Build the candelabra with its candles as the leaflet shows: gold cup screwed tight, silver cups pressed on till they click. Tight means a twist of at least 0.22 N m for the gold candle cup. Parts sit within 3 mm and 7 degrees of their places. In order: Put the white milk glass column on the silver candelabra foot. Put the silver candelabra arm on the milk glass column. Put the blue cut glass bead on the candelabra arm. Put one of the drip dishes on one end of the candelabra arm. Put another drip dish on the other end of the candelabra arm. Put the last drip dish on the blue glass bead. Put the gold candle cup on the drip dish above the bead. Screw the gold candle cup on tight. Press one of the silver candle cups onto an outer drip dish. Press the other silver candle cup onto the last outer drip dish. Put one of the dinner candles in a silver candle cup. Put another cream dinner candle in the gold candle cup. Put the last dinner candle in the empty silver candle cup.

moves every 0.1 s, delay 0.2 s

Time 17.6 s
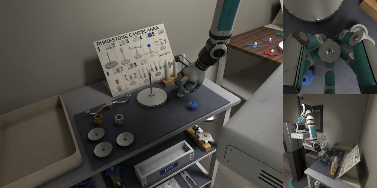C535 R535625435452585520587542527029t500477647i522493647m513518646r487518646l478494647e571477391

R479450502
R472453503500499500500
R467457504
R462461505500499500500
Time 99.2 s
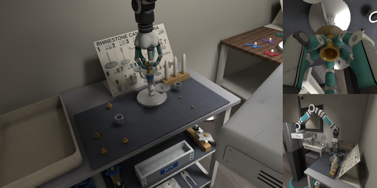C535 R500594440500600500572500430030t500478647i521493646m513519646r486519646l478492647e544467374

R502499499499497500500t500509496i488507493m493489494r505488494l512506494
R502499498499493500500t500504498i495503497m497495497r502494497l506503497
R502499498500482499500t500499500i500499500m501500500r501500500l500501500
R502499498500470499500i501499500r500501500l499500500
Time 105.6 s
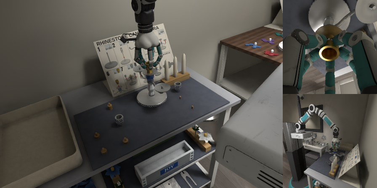C535 R499594440500600500591500541030t500477646i521493646m514517647r487519646l477493646e544467374

R502498498500553500500
R502499498500549500500
R502499498500542500500
R501498499500532500500
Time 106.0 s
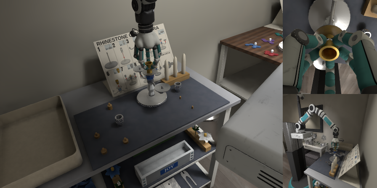C535 R500594440500600500594500465030t500477646i520493646m514517646r486519646l477493646e544467374

R501498499500521500500
R501498499500511500500
hold
hold
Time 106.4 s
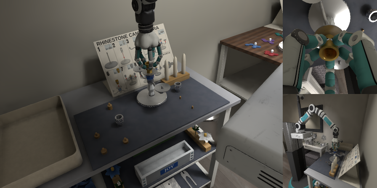C535 R500594440500600500571500430030t500477646i520493646m514517646r486519646l477493646e544467374

R501498499500498500500t500509496i489505494m490490493r507491495l513502494
R501498499500494500500t500504499i495502498m495496498r503496498l506501498
R501498499500483500500t500499500i500499500m501500500r501500500l500501500
R501499499500471500500i501500500m501500500r500501500l499500500
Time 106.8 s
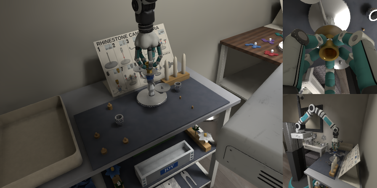C535 R500594440500600500572500430030t500477646i521493646m513517646r486519646l477493646e544467374

R501499499500459500500i501500500m501500500
R501499499500451500500t500500499m500501499r500501499l499500499
R501499499500448500500t500499499i501499499m501501499r499502499l498500499
R501499499500448500500t500497499i503498499m502503499r498504499l497499499
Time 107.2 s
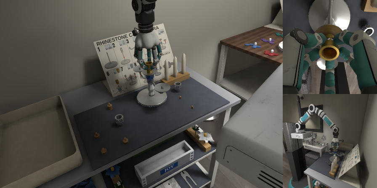C535 R500594440500600500596500472033t500475647i523493647m515519647r485520646l475493647e544467373

R501499499500448500500t500496500r498502500l497499500
R501499499500447500500t500498500r499501500l499499500
R501499500500447500500i503499501m502503501r500500501l499499501
R501499500500447500500t500500501r500500501
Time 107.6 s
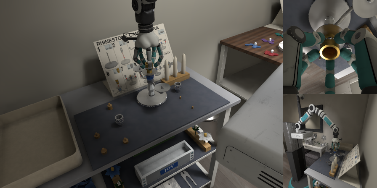C535 R500594439500600500588500547040t500471646i525491646m516521646r484523645l472492646e544467373

R502499500500448500500
R502499499500448500500m500501500r499500501
R501499499500448500500t500499500
R501499500500447500500
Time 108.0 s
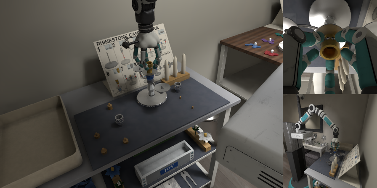C535 R500594440500600500529500596042t500471647i527491647m518523647r483523646l472491647e544467373

R501499500500447500500
R501499500500448500500
R501499499500448500500
R501499499500447500500
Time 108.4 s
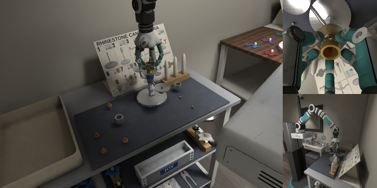C535 R500594440500600500453500588043t500470647i527491647m517524647r482523647l472491647e544467374

R501499499500447500500
R501499500500448500500
R501499500501448500500
R501499500501447500500
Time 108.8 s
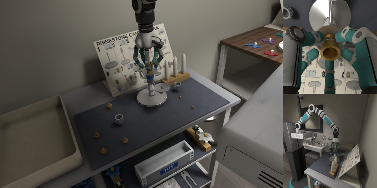C535 R500594439500600500405500530043t500470647i527491647m517524647r482523647l472491647e544467374

R501499499500447500500
R501499499500448500500
R501499500500448500500
R501499500500447500500
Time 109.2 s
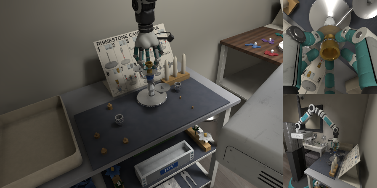C535 R500594439500600500411500454043t500470647i527491647m517524647r482523647l472491647e544467373

R501499499500447500500
R501499499500448500500
R501499499500448500500t500501500i499501500m499499500r501499500l501500500
R501499500500453500500t500504500i496502500m497497500r503496500l504501500
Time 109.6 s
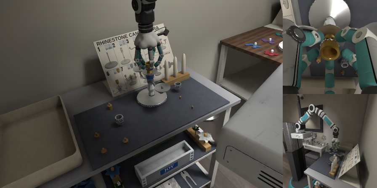C535 R500594439500600500470500405043t500470647i527491647m517524647r482523647l472491647e544467374

R501499500500461500500t500505500i495502500m497496500r504496500l505501500
R501499499500474500500t500505500i495502500m497496500r504496500l505501500
R501499499500486501500t500505500i495502500m497496500r504495500l505502500
R502498500500498501500t500501500i495502500m497496500r501500500l505502500
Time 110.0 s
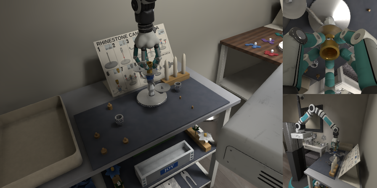C535 R500594440501600500533499405035t500474647i524492647m515521647r485520647l475492647e544468374

R502499500500508500500t500501499i498500499m499499499r502498498l502501499
R502499499500520500500t500505497i493502496m496494496r506493495l507502496
R501499499500531500500t500510495i488504493m493490493r509487492l513503493
R501499500500541500500t500512495i485506492m491488493r510486492l516504492
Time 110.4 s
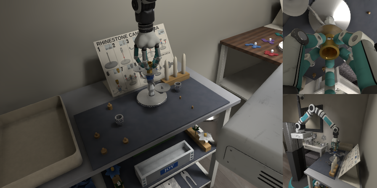C535 R500594439500600500531500405033t500475647i522493647m514519647r485520647l476493647e544467374

R501499500500548500500t500511495m491489493
R502498500500552500500i486505493
R502498500500554500500l514503493
R502498500500554500500
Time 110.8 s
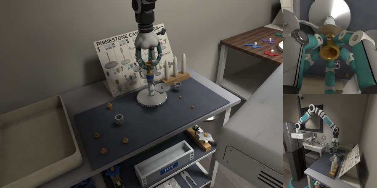C535 R500594439500600500469500405030t500477646i522493646m514518646r486519647l478493646e544467374

R502498500500553500500
R502498500500553500500
R502498500500554500500
R502498500500554500500
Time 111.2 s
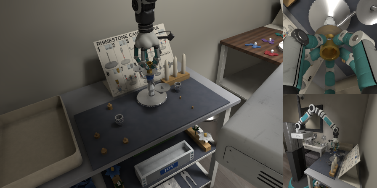C535 R500594439500600500410500456030t500477646i521493646m514518646r486519647l478493646e544467374

R502498500500553500500
R502498500500553500500i486505493m490490493r509485492l515502493
R502498500500553500500
R502498500500553500500
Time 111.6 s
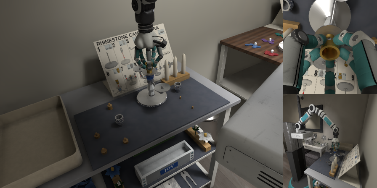C535 R500594439500600500403500524030t500477646i522493646m514518646r486519647l478493646e544467373

R502498500500554500500
R502498500500554500500
R502498499500553500500
R502498499500553500500
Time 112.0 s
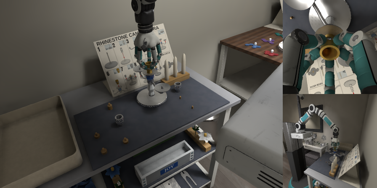C535 R500594440500600500458500591030t500477646i522494647m513518646r486519647l478493646e544467373

R502498499500554500500
R502498499500554501500
R502498499500553501500
R502498499500553500500
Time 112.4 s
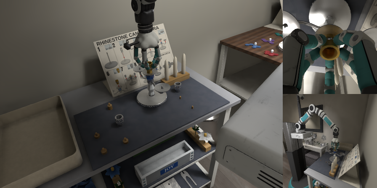C535 R500594440500600500535500594030t500477646i522494647m513518646r486519647l478492646e544467373

R502498499500553500500
R502498499500554500500
R502498499500554500500
R502498499500553500500
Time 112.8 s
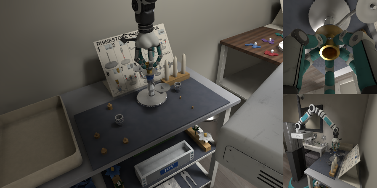C535 R500594440500600500591500541030t500476646i522494647m513518646r486518647l478492646e544467373

R502498499500553500500
R501498499500549500500m491490494r509487493l514504493
R501498499500542500500
R501498499500531500500
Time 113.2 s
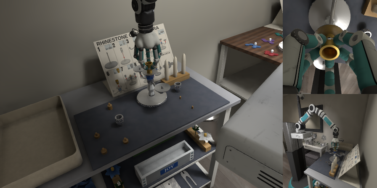C535 R500594440500600500593500464030t500476646i522493647m513518646r486518647l478492646e544467373

R501498500500521500500
R501498500500511500500
R502498500500504500500
hold
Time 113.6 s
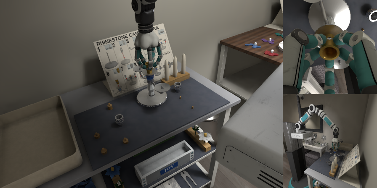C535 R500594439500600500571500430030t500476646i522494647m513518646r486518647l478492646e544467374

hold
R501498499500498500500t500507497i490502495m494493496r507491495l510503495
R501498499500494500500t500502499i498501499m499498499r502498499l502501499
R501498499500483500500t500499500i501500500m501500500r500501500l499500500
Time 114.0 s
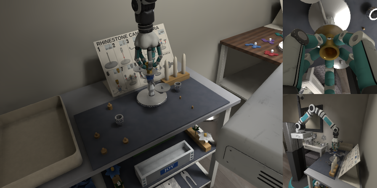C535 R500594440500600500570499429030t500476646i522494647m513518646r486518647l478492646e544468374

R501498499500471501500m501501500r500501500
R501499500500459501500t500499500i501500500r500501500l499500500
R501499500500451500500m501501500r499501500
R501499499500448500500t500496500i503498500m502503500r498503500l497500500
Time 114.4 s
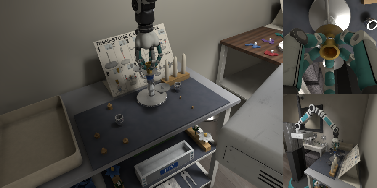C535 R500594439500600500589500454033t500475647i524494647m514520647r485519647l476491647e544467374

R501499499500448500500t500496499l497499499
R502499500500448500500t500497500
R501499500500447500500i502499500m502502500r498503500
R501499499500447500500r499502499l499500500
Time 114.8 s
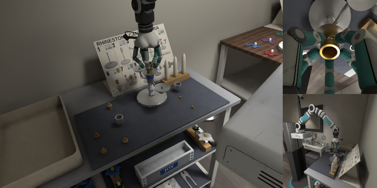C535 R500594439500600500596500529040t500471646i526492647m515522647r483522647l474491646e544467374

R501499499500448500500
R501499500500448501500i501499500
R501499500500447501500
R502499499500447500500
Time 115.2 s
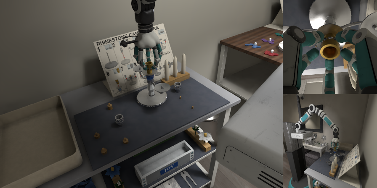C535 R500594439500600500548500588043t500470647i528492647m517524647r482524646l473490646e544467373

R501499499500448500500
R501499500500448500500
R501499500500448500500r501500500
R501499500500447500500
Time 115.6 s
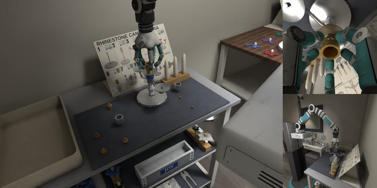C535 R500594439500600500472500596043t500470647i528491647m517524647r482524646l473491646e544467373

R501499499500447500500
R501499499500448500500
R501499499500448500500
R501499500500447500500
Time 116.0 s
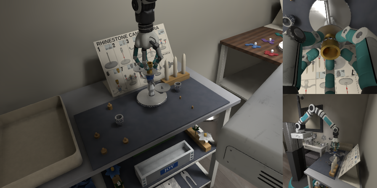C535 R500594439500600500412500548043t500470647i528491647m517524647r483524646l473491646e544467374

R501499500500447500500
R501499500501448500500
R501499499501448500500
R501499499500447500500
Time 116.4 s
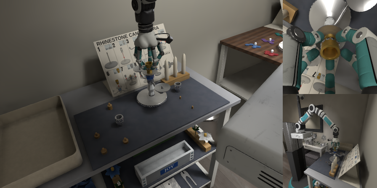C535 R500594440500600500404500472043t500470647i528491647m517524647r483524646l473491646e544467374

R501499499500447500500
R501499500500448500500
R501499500500448500500
R502499499500448500500t500501500i498500499
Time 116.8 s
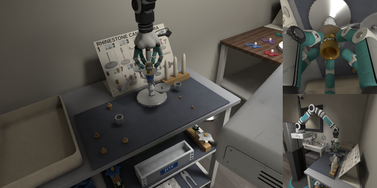C535 R500594439500600500452500412043t500470647i528491647m517524647r483524646l473491646e544467373

R502499499500453500500t500504500i495502499m498497500r502497500l503501500
R501499500500461500500t500505500i494502499m497496500r502496500l504502500
R501499500500474500500t500505500i495502500r502496500
R501499499500486500500t500505500i496501500m497496500r503496500l504502500
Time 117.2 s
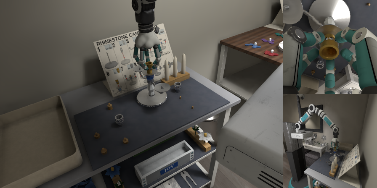C535 R500594439500600500521500402040t500473647i526492646m516523647r484523646l474491646e544467373

R501499499500498500500t500501500i496501500m497496500r503496500l504502500
R501499499500508501500i498500500m497496500r500501500l499500500
R501500499500520501500t500504498i497501498m498497498r503497498l503501498
R501500500500531500500t500509497i492503496m494494496r505492496l509502496
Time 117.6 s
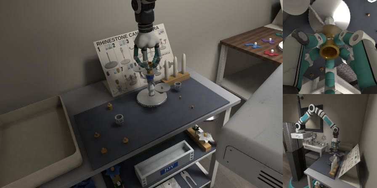C535 R500594440500600500536500407033t500475647i522493647m514519647r485520647l476492647e544467373

R501500500500541500500t500510496i490505495m493493495r506490495l512503495
R501499499500548500500m493492495r506490495
R501499499500552500500t500509496i489505495m491491494r507489494l512502495
R501499499500553500500t500510495i488505494m490490493r508487493l514503494
